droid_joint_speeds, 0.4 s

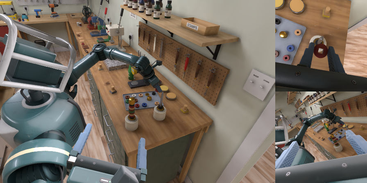R joints 26 65 45 117 -38 82 6, 259 -298 489, 34 94 -7, 90 -35 -26, 110. L joints 111 39 -99 97 -103 78 66, 578 180 243, 53 6 -85, 11 -99 0, 31. Torso joints 416. Base. Camera 235 -525 778, 24 77 -59, 96 -27 3

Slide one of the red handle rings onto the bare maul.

[0.00, 0.00, 0.00, 0.00, 0.00, 0.00, 0.00, 0.00, -0.08, -0.10, 0.00, -0.30, -0.01, -0.09, -0.20, 0.77, 0.000, 0.000, 0.000, 0.000]
